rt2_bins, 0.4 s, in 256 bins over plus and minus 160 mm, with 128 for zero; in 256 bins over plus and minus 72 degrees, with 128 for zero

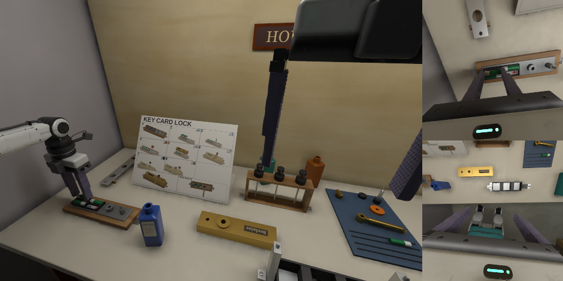R 373 -11 393, 0 0 -100, 0 -100 0, 128. L 392 667 58, 0 0 -100, 16 -99 0, 49. Base. Camera 153 39 521, 80 38 -45, 43 -90 0

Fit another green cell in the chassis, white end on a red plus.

0 128 128 128 128 128 128 0 128 128 125 127 128 128 127 128 128 128
